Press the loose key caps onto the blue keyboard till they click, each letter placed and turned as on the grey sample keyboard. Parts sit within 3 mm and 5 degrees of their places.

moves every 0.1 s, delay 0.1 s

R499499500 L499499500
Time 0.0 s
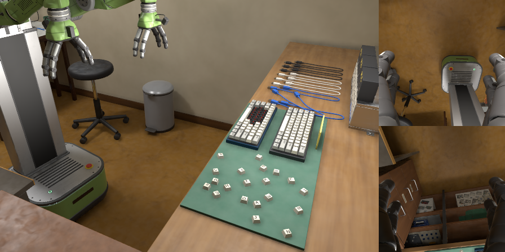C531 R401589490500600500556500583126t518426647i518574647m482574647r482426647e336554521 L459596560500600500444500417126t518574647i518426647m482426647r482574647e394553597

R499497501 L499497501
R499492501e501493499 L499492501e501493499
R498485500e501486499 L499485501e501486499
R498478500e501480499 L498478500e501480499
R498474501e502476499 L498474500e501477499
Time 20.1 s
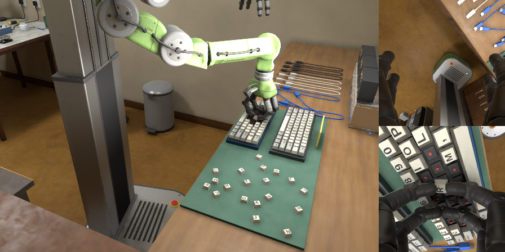C531 R561634490504600504432500574010t518486631i518513631m482507629r482493629e486562462 L567564598500600500539500408126t518574647i518426647m482426647r482574647e503529564

hold
hold
R499499499
R499497499
R499495499
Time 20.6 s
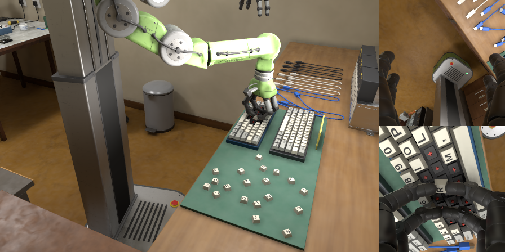C531 R561634490504600503432500574010t518487631i518512631m482507629r482493629e486562462 L567564598500600500539500408126t518574647i518426647m482426647r482574647e503529564

R499494500
R499494500
R499493500
R499495499
hold
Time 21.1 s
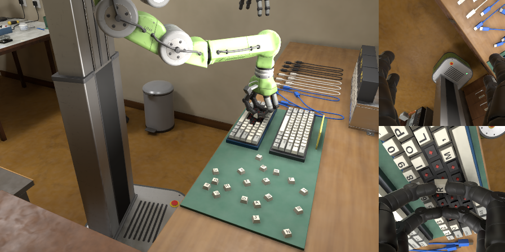C531 R561631490504600504432500574010t518487631i518512632m482507629r482493629e486562462 L567564598500600500539500408126t518574647i518426647m482426647r482574647e503529564

hold
hold
R499497499
R498495498
R494493489
R488493478
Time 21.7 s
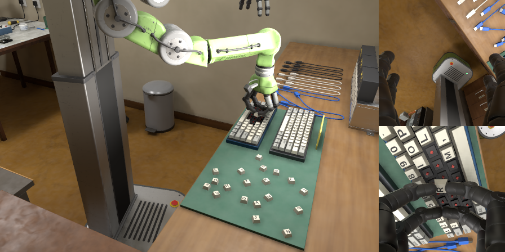C531 R561630490504600504432500574010t518487631i518512632m482507629r482493629e486561462 L567564598500600500539500408126t518574647i518426647m482426647r482574647e503529564

R481495465t500503499m500497499r500503499
R477498455t500502500
R474501450t500501502i500500502m500499501r500501501
R474502450t500504502i500498502m500498501r500502501
R474503451t500504501
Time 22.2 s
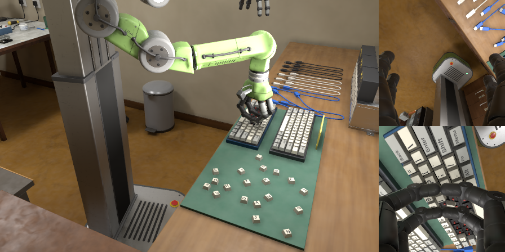C531 R552628472504600504432500574000t518491629i518506629m482507630r482493630e474565454 L567564598500600500539500408126t518574647i518426647m482426647r482574647e503529564

R475503451t500501500i500499500m500499499r500501499
R478502458t500502498i500496497m500495497r500505497
R487501476t500502498e489497497
Ri500496498m500495498r500505498e498495499 Le500501500
R499500499
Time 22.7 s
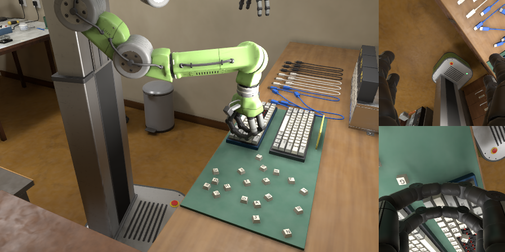C531 R541629451504600504432500574000t518493631i518506630m482506631r482494631e461566449 L567564598500600500539500408126t518574647i518426647m482426647r482574647e503529564

hold
hold
Rm500496498r500504498
R499498502501496499500t500501499i500498499m500498498r500502498
R501495507501488499500t500496500i500504500m500504499r500496499
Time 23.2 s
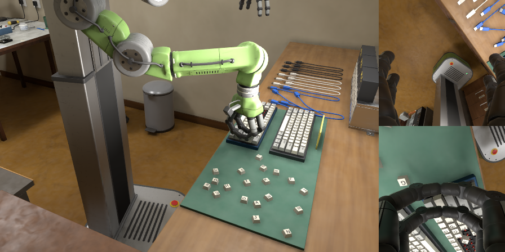C531 R541629451504600504432500574000t518493631i518505630m482506631r482494631e462565449 L567564598500600500539500408126t518574647i518426647m482426647r482574647e503529564

R503494512501482499500t500491500i500511500m500510499r500490499
R506494517502480499500t500490500i500512500m500512500r500488500
R507496519502480499500
R508497521502480499500
R507498520502480499500
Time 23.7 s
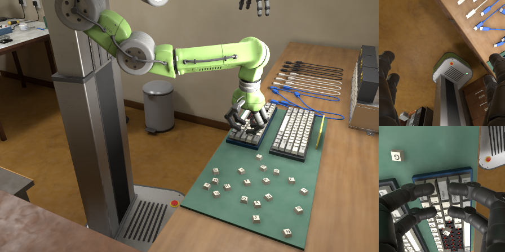C531 R544627458504600507414500551017t518483631i518516630m482517630r482483630e464564450 L567564598500600500539500408126t518574647i518426647m482426647r482574647e503529564

R506499520503481499500m500499500r500501500
R507499519503481499500m500499500r500501500
R507499519503480499500
R507500519502480499500
R507501519502480499500
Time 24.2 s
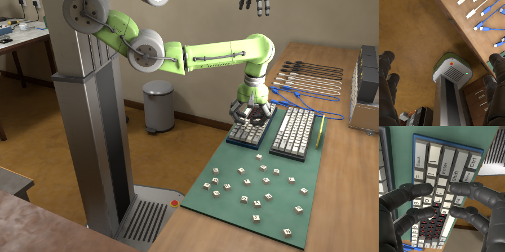C531 R548627468501599512402499517020t518482631i518518631m482518631r482482631e470562452 L567564598500600500539500408126t518574647i518426647m482426647r482574647e503529564

R507501518503480499500
R506502518503481500500
R506502518502481500500
R507503518502480500500
R507504517503480500500
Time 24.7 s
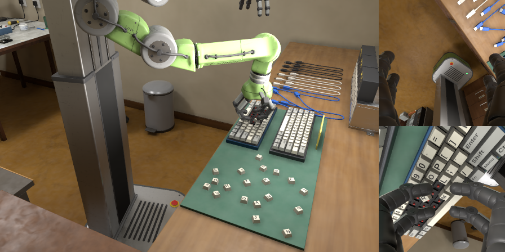C531 R552628479497599515402500482020t518482631i518518631m482518631r482482631e478561455 L567564598500600500539500408126t518574647i518426647m482426647r482574647e503529564

R507504517503481501500
R505505514502481501500
R503505509502480500500
R500504504502485500500
R499501501501492500500
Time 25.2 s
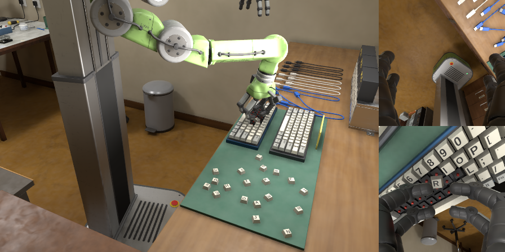C531 R555631487489598517415499448020t518482631i518518631m482518631r482482631e487558458 L567564598500600500539500408126t518574647i518426647m482426647r482574647e503529564

hold
hold
hold
R500501500501501500500t500505500i500495500m500495500r500505500
R501502500
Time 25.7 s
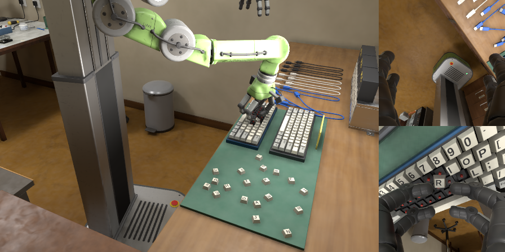C531 R555631487488598517418500442020t518482631i518518631m482518631r482483631e488557459 L567564598500600500539500408126t518574647i518426647m482426647r482574647e503529564

R500505500501501500500i500495500m500495500r500505500
R499506500501501500500t500503500i500495500m500495500r500505500
R499504499t500503500i500495500m500495500r500505500
R499501499t500503500i500495500m500495500r500505500
Rt500498500i500500499m500495500r500505500
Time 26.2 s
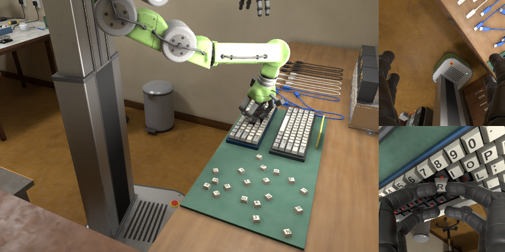C531 R556634487488598518418500443009t518487631i518512631m482510631r482490631e489558459 L567564598500600500539500408126t518574647i518426647m482426647r482574647e503529564

Rm500495500r500505500
R499501499t500503498i500495497m500498498r500502498
Rt500505498i500494497m500497497r500503497
Ri500494498
hold
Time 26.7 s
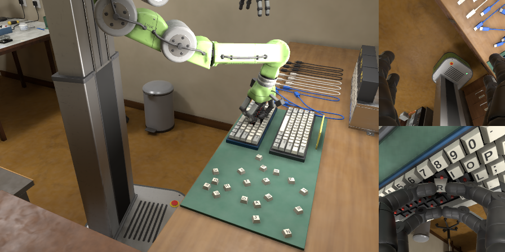C531 R556634487488598518418500443009t518487631i518512631m482506630r482494630e489558459 L567564598500600500539500408126t518574647i518426647m482426647r482574647e503529564

hold
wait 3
R499499499
R499497499
R499495499
R499494500
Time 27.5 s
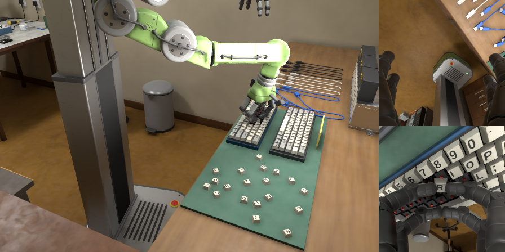C531 R555634487488598518418500443009t518487631i518512631m482506629r482494629e489558459 L567564598500600500539500408126t518574647i518426647m482426647r482574647e503529564

R499493500
R499493499
R499495499
hold
hold
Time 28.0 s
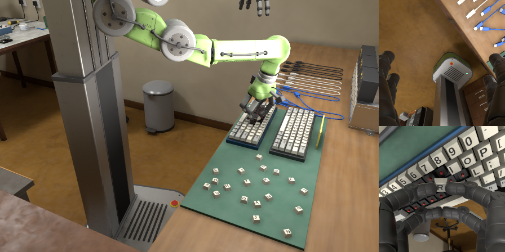C531 R555631487488598518418500443009t518487631i518512631m482506629r482494629e489557458 L567564598500600500539500408126t518574647i518426647m482426647r482574647e503529564

R499498499
R499495500500499500500
R500492501500495500500
R501491503500490501500
R503491506500488501500
R505493508500487501500
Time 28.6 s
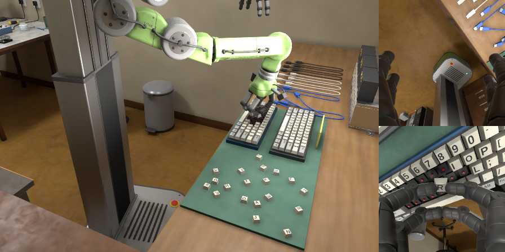C531 R556628488486598517422500438009t518487631i518512631m482506629r482494629e490556459 L567564598500600500539500408126t518574647i518426647m482426647r482574647e503529564

R506495509500487500500
R505497508500487500500
R504499508500487500500
R505500508500487500500
R505503508500488501500
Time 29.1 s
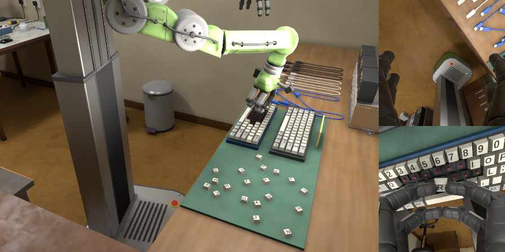C531 R559626493481597513439499421009t518487631i518512631m482506629r482494629e497551463 L567564598500600500539500408126t518574647i518426647m482426647r482574647e503529564

R505504507500488501500
R504506505500487500500
R502507503500488500500i500493496
R500509501500493500500
R499509499
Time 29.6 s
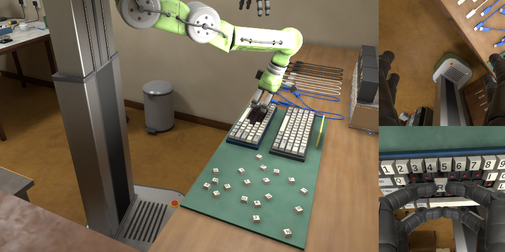C531 R561629496477597508458498409009t518487631i518512631m482506629r482494629e505547467 L567564598500600500539500408126t518574647i518426647m482426647r482574647e503529564

R498506499
hold
hold
hold
R499500499t500503499i500494497m500498499r500502499
R499501499501499500500t500501500i500498499m500499500r500501500
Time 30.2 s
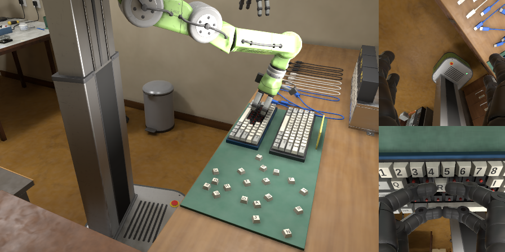C531 R561632496477597508460498409009t518487631i518512631m482506629r482494629e506548468 L567564598500600500539500408126t518574647i518426647m482426647r482574647e503529564

Rt500499500i500501500m500501500r500499500
Rt500499500i500502500
Rt500497500i500504501m500503500r500497500
Rt500497499i500504500m500507500r500493500
Rt500498499i500502499
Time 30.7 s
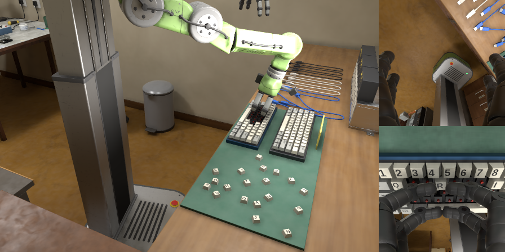C531 R561633496477597508461498408012t518486632i518513631m482508630r482492630e506548468 L567564598500600500539500408126t518574647i518426647m482426647r482574647e503529564

Rt500500499i500501499m500506501r500494501
R499499499500501498500t500505500i500496500m500497501r500503501
R498501499498501494500t500507500i500495500
R497502500496502489500i500495500
R496502501494502486500t500505500i500494500m500495500r500505500
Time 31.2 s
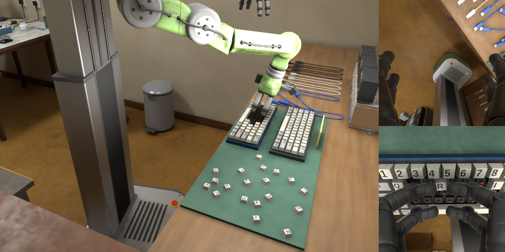C531 R562633496480598507460499409009t518488631i518513631m482512631r482488631e503549467 L567564598500600500539500408126t518574647i518426647m482426647r482574647e503529564

R496502500494502486500t500499499i500499499m500495500r500505500e472513499
R497502500497501491500t500500499i500498499m500497500r500503500e483507499
Rt500502497i500496496m500499498r500502498
Ri500497498m500499498r500501498
Rt500503499i500496498m500498498r500502498
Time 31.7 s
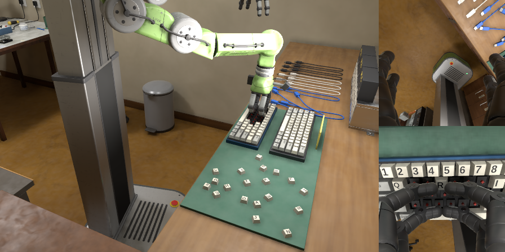C531 R561634496498600501457500410006t518489631i518511631m482507631r482493631e492555467 L567564598500600500539500408126t518574647i518426647m482426647r482574647e503529564

Ri500498500
Rt500501502i500500502m500499501r500501501
Rt500504501i500497502m500497501r500503501
Ri500496501
Rt500501499i500498499m500497498r500503498
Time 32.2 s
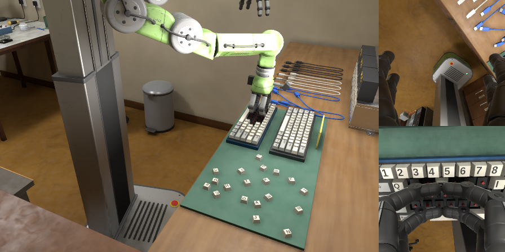C531 R561634496498600501457500410000t518492631i518508631m482507631r482493631e492555467 L567564598500600500539500408126t518574647i518426647m482426647r482574647e503529564

R499500499t500501499i500497498m500495497r500504497
Rt500502499i500497498
Rt500500499i500500499m500499499r500501499
Rt500495500i500505500m500505499r500495499
Rt500491501i500508501m500509500r500492500
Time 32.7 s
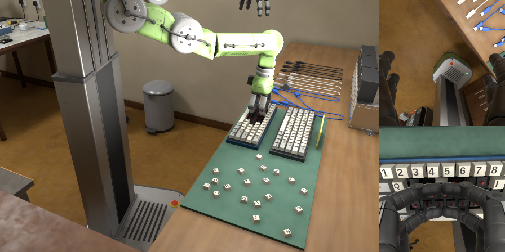C531 R561634496498600501457500410000t518494630i518506630m482506631r482494631e493555467 L567564598500600500539500408126t518574647i518426647m482426647r482574647e503529564

Rt500492501i500508501r500492500
hold
Rt500498500i500503500
hold
hold
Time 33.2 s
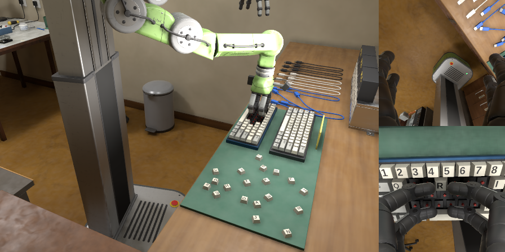C531 R561634496498600501457500410015t518484631i518515631m482515631r482485631e492555467 L567564598500600500539500408126t518574647i518426647m482426647r482574647e503529564

hold
R499496499t500504500i500497500m500497500r500503500
R499493499t500506500i500495500m500495500r500505500
R498492499502500505500i500495500m500495500r500505500
R497494500505500511500t500501499i500498499m500498499r500502499
R498496500504500509500t500502498i500495497m500495497r500505497
Rt500499499i500499499m500499499r500501499
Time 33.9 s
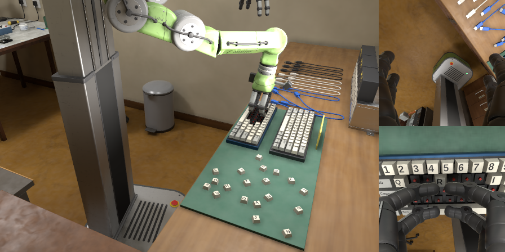C531 R561631496491599504457500410005t518490631i518511631m482511631r482489631e496552467 L567564598500600500539500408126t518574647i518426647m482426647r482574647e503529564

R498501499t500501500i500496499m500496499r500504499
Rt500503499i500495498m500495498r500505498
R498501499t500504498i500493497m500493497r500507497
Rt500500501i500502502m500502502r500498502
Rm500503502r500497502
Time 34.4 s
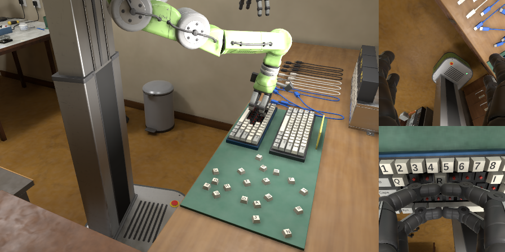C531 R560632496488599505457500410000t518492629i518506628m482506629r482494629e497552467 L567564598500600500539500408126t518574647i518426647m482426647r482574647e503529564

R500500500
hold
hold
R498499499501500500500
R498500500
